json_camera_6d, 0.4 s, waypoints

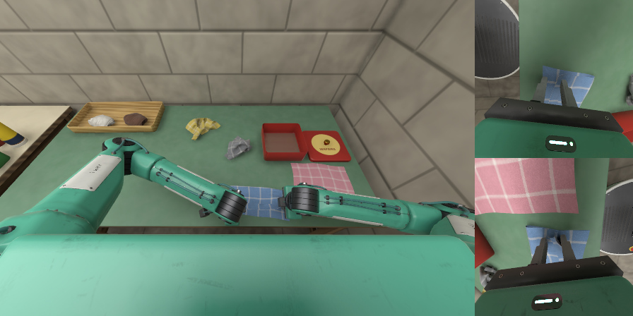R 193 188 653, 1 32 95, 0 95 -32, 28. L -17 205 639, 0 33 94, 0 -94 33, 28. Base. Head 0 54. Camera 660, 0 -58 -81
{"right": {"position": [0.193, 0.188, 0.653], "rotation": [1.000, -0.003, -0.005, 0.001, 0.947, -0.321], "gripper": 0.028}, "left": {"position": [-0.017, 0.205, 0.639], "rotation": [-1.000, -0.001, -0.004, 0.000, -0.944, 0.329], "gripper": 0.028}, "base": [0.000, 0.000, 0.000], "head": [0.002, 0.948]}

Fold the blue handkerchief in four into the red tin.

{"right": {"position": [0.193, 0.203, 0.644], "rotation": [1.000, -0.003, -0.004, 0.001, 0.887, -0.461], "gripper": 0.032}, "left": {"position": [-0.017, 0.216, 0.633], "rotation": [-1.000, -0.002, -0.004, 0.000, -0.882, 0.471], "gripper": 0.032}, "base": [0.000, -0.001, 0.000], "head": [0.003, 0.948]}
